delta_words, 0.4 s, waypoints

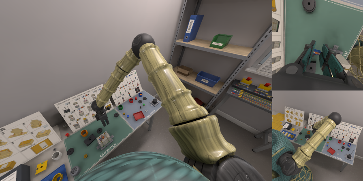R -269 734 407, 0 100 0, 61 0 -79, 23. Base. Camera 838, 0 66 75, 100 0 0

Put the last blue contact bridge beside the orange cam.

R right 35 up 82 near 95 tipnear 1 ccw 4 close 9 B500500500
